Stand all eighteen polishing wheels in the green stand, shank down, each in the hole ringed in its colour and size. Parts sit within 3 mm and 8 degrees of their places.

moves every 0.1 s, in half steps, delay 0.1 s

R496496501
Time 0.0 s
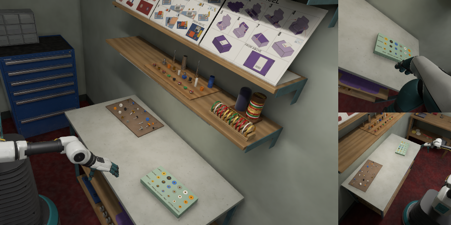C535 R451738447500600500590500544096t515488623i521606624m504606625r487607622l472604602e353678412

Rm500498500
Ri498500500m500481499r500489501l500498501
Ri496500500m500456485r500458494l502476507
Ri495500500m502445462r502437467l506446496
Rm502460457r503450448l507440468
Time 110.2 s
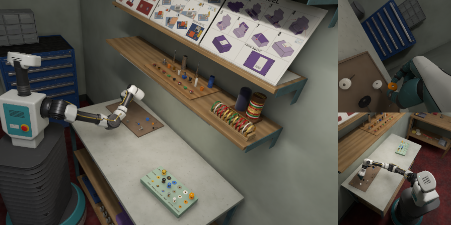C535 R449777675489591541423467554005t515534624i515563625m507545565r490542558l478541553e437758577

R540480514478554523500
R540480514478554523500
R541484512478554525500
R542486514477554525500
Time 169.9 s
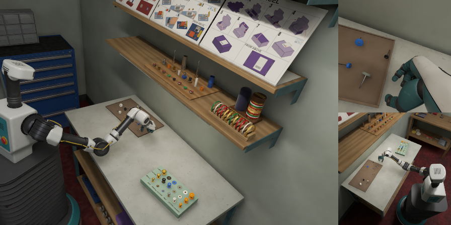C535 R493783599467590530582511557018t515524624i516570626m506544574r490540566l478539559e428767528

R473510599541482510500
R480508571530488508500
R489502537517494505500
hold
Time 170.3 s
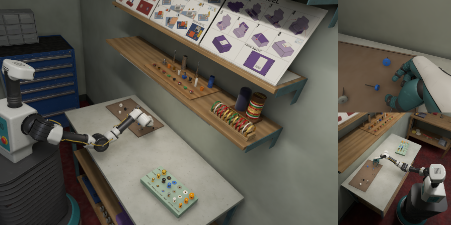C535 R488785618457578546574502567018t515524624i516570626m506544574r490540566l478539559e426765534

hold
hold
R498498498
hold
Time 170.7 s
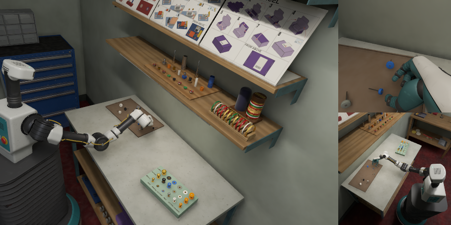C535 R488785619456577547574501568018t515524624i516570626m506544574r490540566l478539559e426765534

hold
R498498498
hold
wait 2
R482506512i499498499
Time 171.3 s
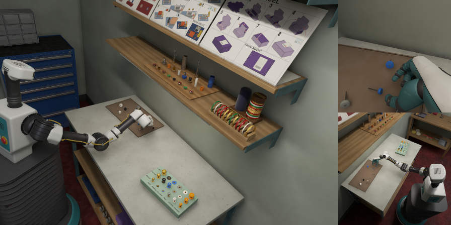C535 R488786619456577547574501567018t515524624i516570626m506544574r490540566l478539559e426765534

R470516524502502498500t501505500i500494499m500500499r500500499
R462530532t501503500i500497500m500500501r500500501
R467536529502504498500t500503499i500497499m500500499r500500499
R479532517t500499500i500501500m500500501r500500501
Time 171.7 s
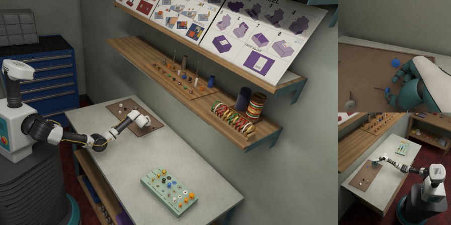C535 R483790623458577548574500567013t515527624i515567625m506543574r490540566l478539559e423768535

R489520506t500504499i500497499m500500499r500500499
R496508501t500506499i500495499m500500497r500500497l501501498
hold
Rm500500497r500500497l501501497
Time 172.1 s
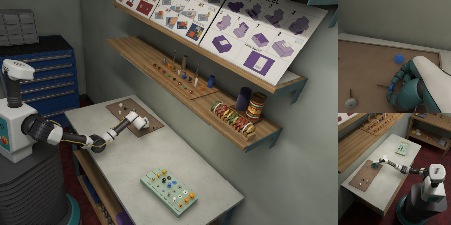C535 R482795625458577548575499566006t515532623i516562624m506543571r490540563l479540557e421771536

Rt500495501i500505501m500500502r500500502l500500502
Rr500500502l500499503
hold
Rm500500502r500500502
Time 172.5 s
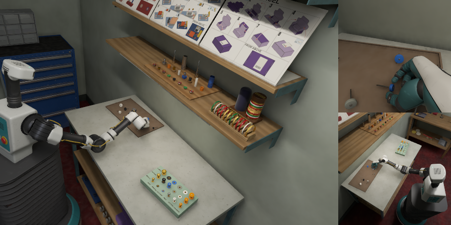C535 R482795625458577548575499566013t515527624i516567625m506543574r490540566l479539560e421771536

R498494498i499500501
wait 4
R496494499t500504501i501493500
R496494501
Rt500505500i501493499
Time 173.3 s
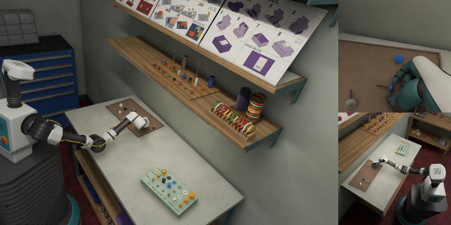C535 R482794625458577548575499566010t515529625i515563626m507543574r490540566l479539560e421771536

Rt500506500i501493500
Rt500506500
Rt500503499i500497499
Rt500503498i500497497m500500498r500500498l500500498
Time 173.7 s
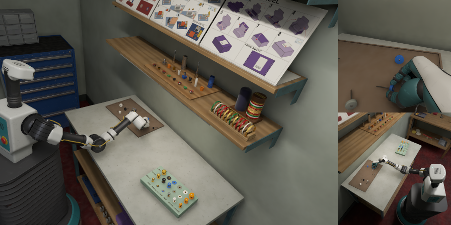C535 R482794625458577549575499566004t515532625i516559627m506543574r490540566l479539560e421771536

Ri500497498m500500497r500500497
Rm500500497l501500497
Rm500500497r500501498l501501498
hold
